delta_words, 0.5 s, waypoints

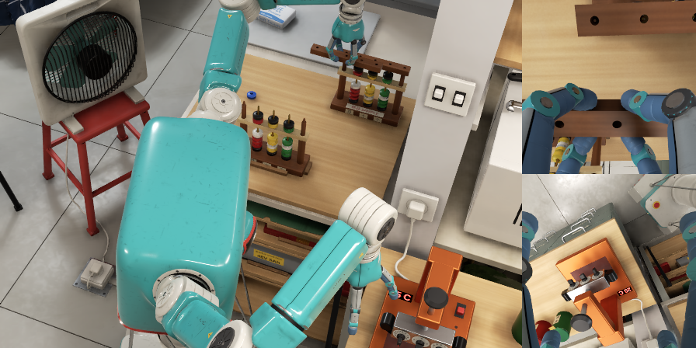R 187 1152 723, 0 100 0, 6 0 100, 126, tips 0 -73 123, 72 0 123, 0 72 123, -72 0 123. L 255 1350 1573, 0 100 1, 93 0 38, 32, tips 0 22 122, 22 0 123, 0 -23 122, -23 0 123. Base. Camera 2349, 2 76 65, 100 -3 0

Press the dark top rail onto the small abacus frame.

L left 24 down 5 near 172 ccw 1 close 15t500485493i478500489m500522489r522500489 B500500500
